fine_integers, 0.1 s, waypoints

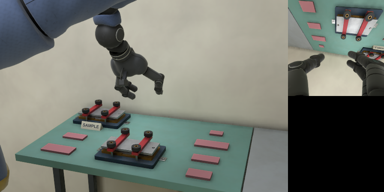R 656 -59 1042, 61 18 -77, -44 89 -14, 69, tips 0 -47 176, 15 45 178, -15 45 178. Base. Camera -56 -875 1376, 62 72 -31, 75 -66 -2
65637,-5871,104207,-6132,23761,241,6942,0,-4655,17650,1517,4548,17790,-1517,4526,17776,0,0,0

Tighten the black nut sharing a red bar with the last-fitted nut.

done
